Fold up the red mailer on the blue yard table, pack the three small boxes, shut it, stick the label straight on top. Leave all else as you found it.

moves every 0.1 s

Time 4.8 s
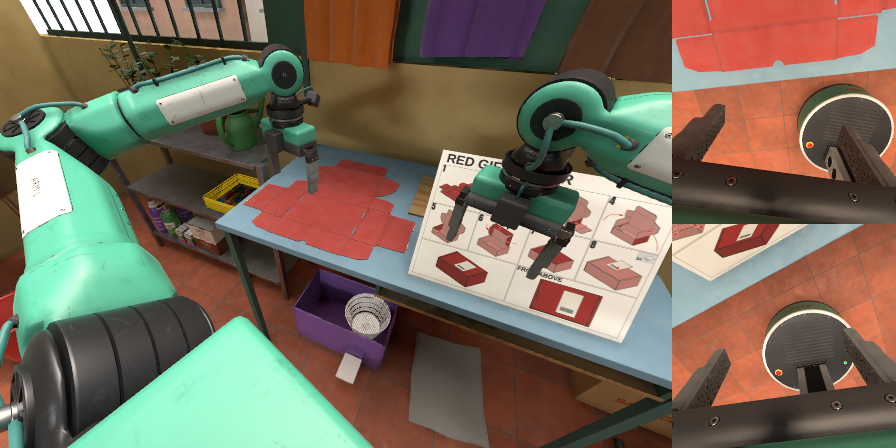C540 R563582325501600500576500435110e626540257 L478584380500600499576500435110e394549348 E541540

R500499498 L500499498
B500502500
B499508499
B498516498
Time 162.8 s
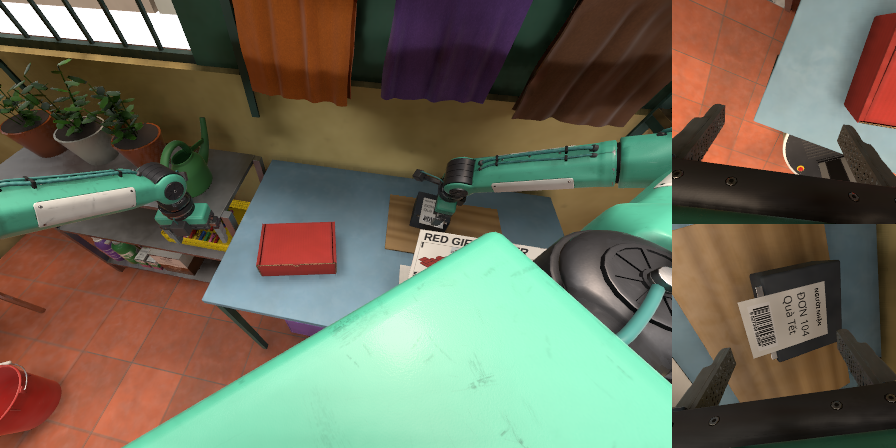C554 R581666383511593535528463589099e640563320 L412660346499600500600501504110e377557274 E470554

hold
hold
hold
R500508501501500500500
R499516504
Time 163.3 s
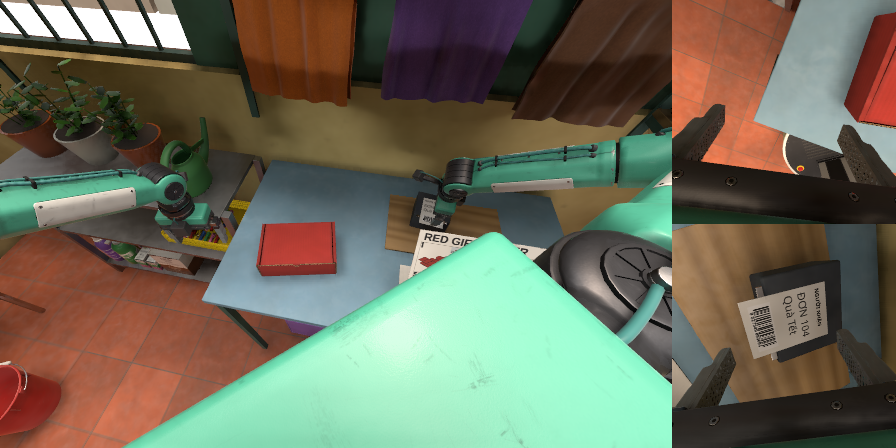C554 R581667384511593535528463588099e639563321 L412660346499600500600501504110e377557274 E470554

R499522507
R500523508
R501522507e488507514
R502519506e490509512
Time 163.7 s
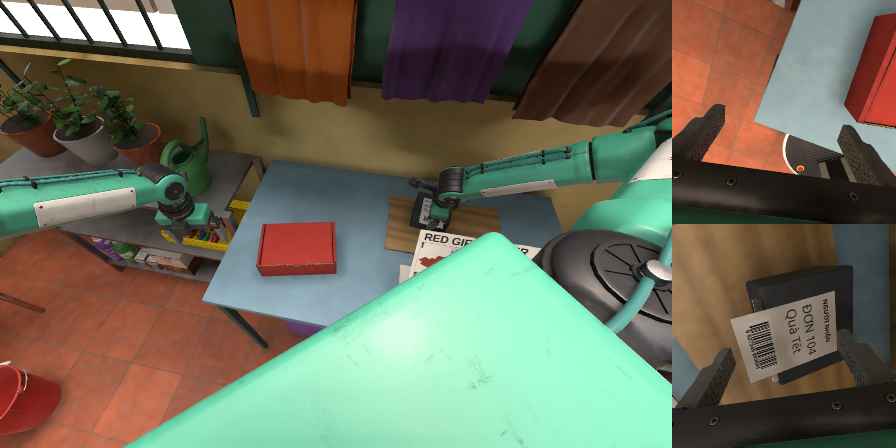C554 R581677387511593536528463588099e634565328 L412660345500600500600501504110e377557274 E470554

R502517504 L500498498
R502511505
R501502502
R500492501501500501497
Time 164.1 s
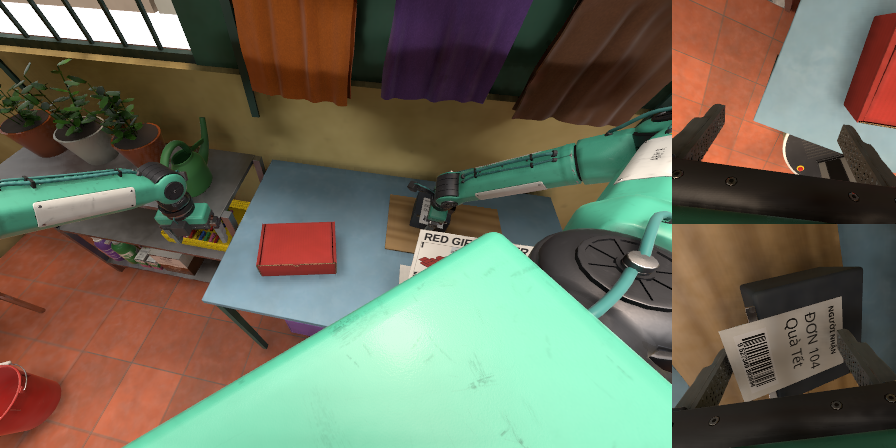C554 R582683389511593536528463588099e632567330 L412660345499600500600501504110e377557274 E470554

R500487499
R500488498500500500477
R498492496499500500500
R498497494498500500473
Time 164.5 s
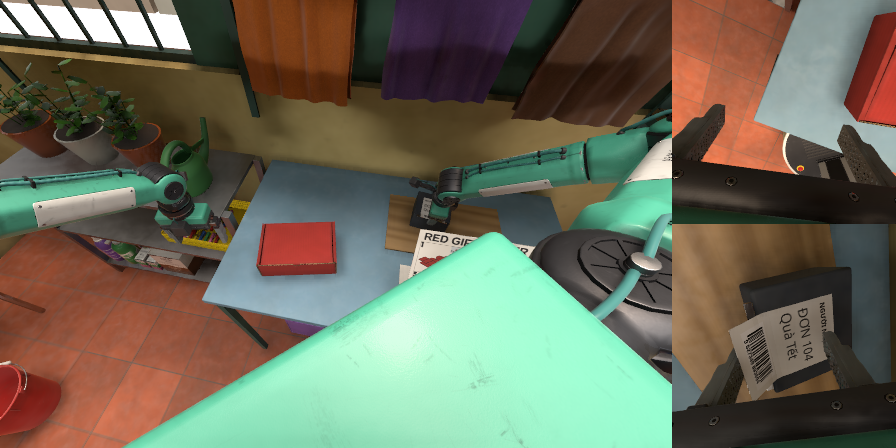C554 R582678389511593536528463588074e634566329 L412660346499600500600501504110e377557274 E470554

R497499491497500501500
R497500492497500501472
R497499491496500502500
R497498492496500502480
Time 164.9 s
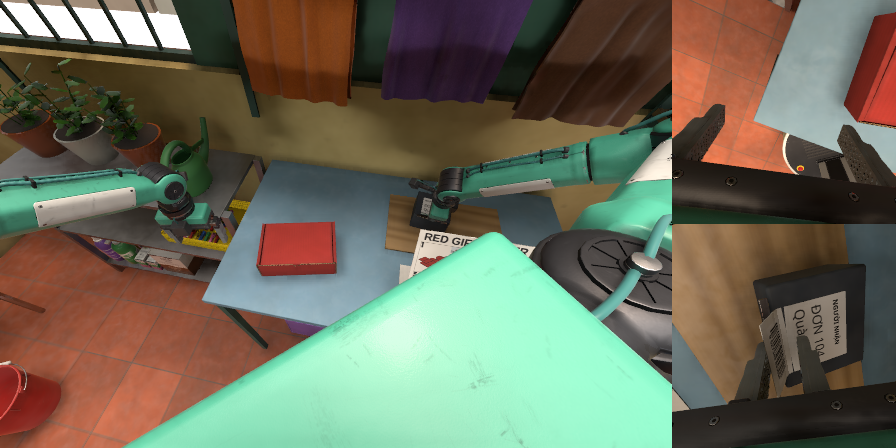C554 R581678385509595531529468590026e635566328 L412660346499600500600501504110e377557274 E470554

R497496492495500502500
R497495493496500501494
R498495496497500501500
R499494497
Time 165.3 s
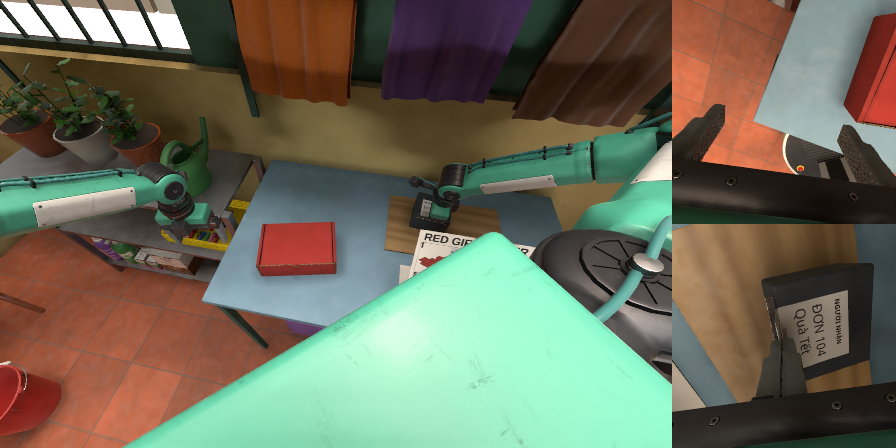C554 R580677383507596525529474592000e635565326 L412660345499600500600501504110e377557274 E470554

hold
hold
hold
R501494501
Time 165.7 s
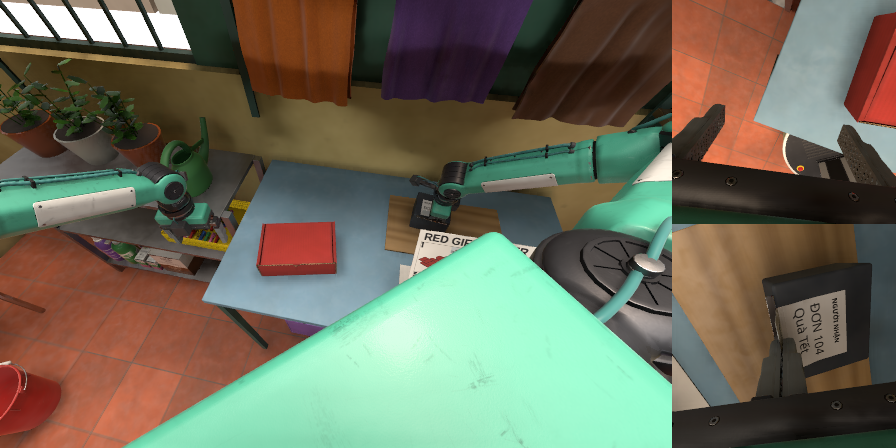C554 R580676383507597525529474592000e635565326 L412660346499600500600501504110e377557274 E470554

R502489502500501499500
R502484503
R501482503
R501478504
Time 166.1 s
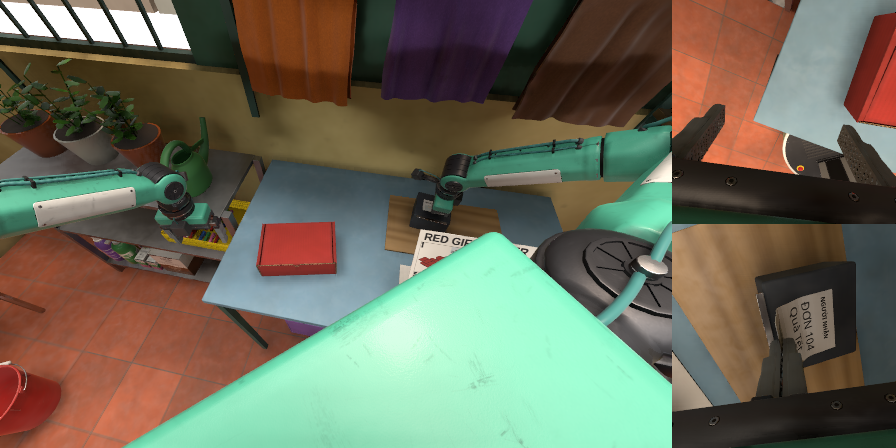C554 R581671385508597525530474592000e637564324 L412660345499600500600501504110e377557274 E470554

R501476504
R501475504
R501474504
R501472503
